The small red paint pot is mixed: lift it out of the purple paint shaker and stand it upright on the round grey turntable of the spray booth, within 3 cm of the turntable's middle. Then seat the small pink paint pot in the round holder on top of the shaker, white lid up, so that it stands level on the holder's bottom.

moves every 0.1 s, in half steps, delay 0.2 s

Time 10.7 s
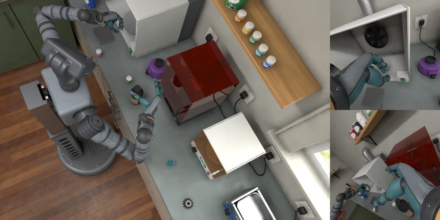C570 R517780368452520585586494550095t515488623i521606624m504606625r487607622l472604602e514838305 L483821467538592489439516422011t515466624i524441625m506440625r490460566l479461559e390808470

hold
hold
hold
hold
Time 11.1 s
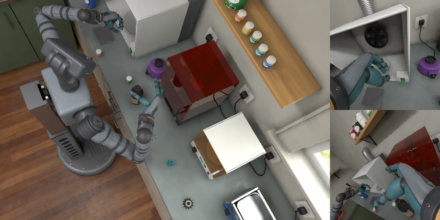C570 R517780368452520585586494550095t515488623i521606624m504606625r487607622l472604602e514838305 L483821467538592489439516422011t515466624i524441625m506440625r490460566l479461559e390808470

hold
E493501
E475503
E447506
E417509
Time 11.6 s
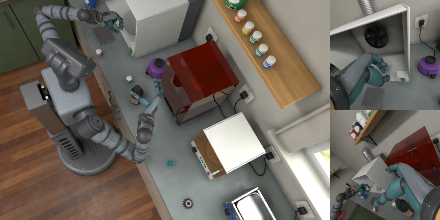C570 R517780368452520585586494550095t515488623i521606624m504606625r487607622l472604602e514838305 L483821467538592489439516422011t515466624i524441625m506440625r490460566l479461559e390808470

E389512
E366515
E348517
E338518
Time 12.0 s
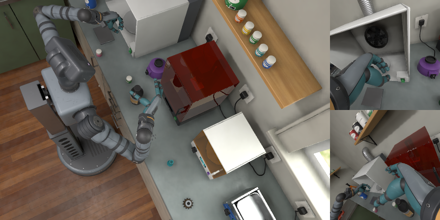C570 R517780368452520585586494550095t515488623i521606624m504606625r487607622l472604602e514838305 L483821467538592489439516422011t515466624i524441625m506440625r490460566l479461559e390808470

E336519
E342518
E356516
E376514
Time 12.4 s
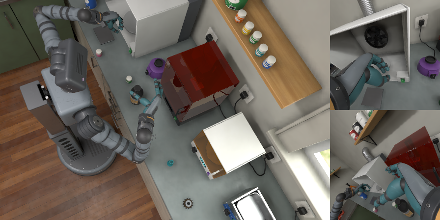C570 R517780368452520585586494550095t515488623i521606624m504606625r487607622l472604602e514838305 L484821467538592489439516422011t515466624i524441625m506440625r490460566l479461559e390808470

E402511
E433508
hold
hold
